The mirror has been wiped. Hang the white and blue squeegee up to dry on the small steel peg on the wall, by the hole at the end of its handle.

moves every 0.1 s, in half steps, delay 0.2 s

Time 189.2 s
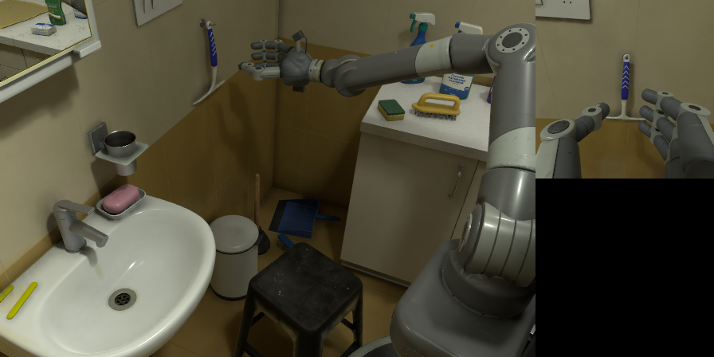C538 R497638560410507543543500590050t500462675i530536678m500535678r470536678e630593472

hold
R500500500
hold
hold
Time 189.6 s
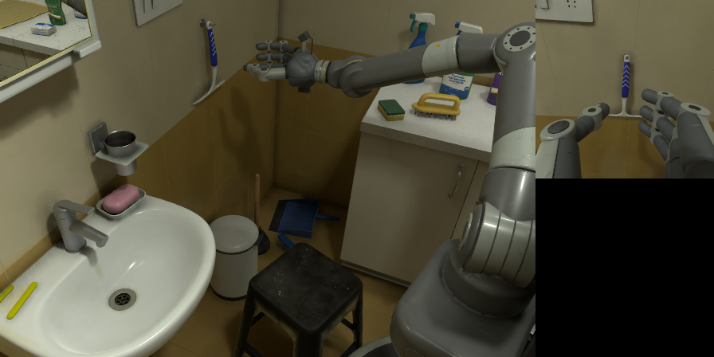C538 R499638559410507542542500591050t500462675i530536678m500535678r470536678e631592472

hold
hold
hold
hold
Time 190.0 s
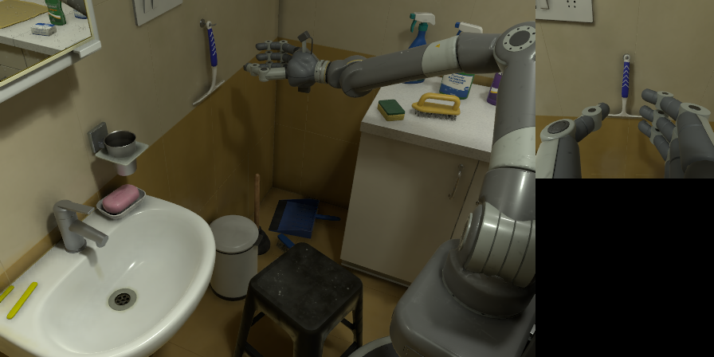C538 R499638559410507542542500591050t500462675i530536678m500535678r470536678e631592472

hold
hold
hold
hold
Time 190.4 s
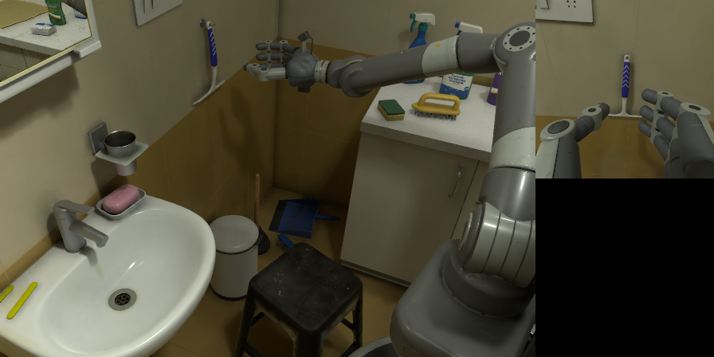C538 R499638559410507542542500591050t500462675i530536678m500535678r470536678e631592472

done
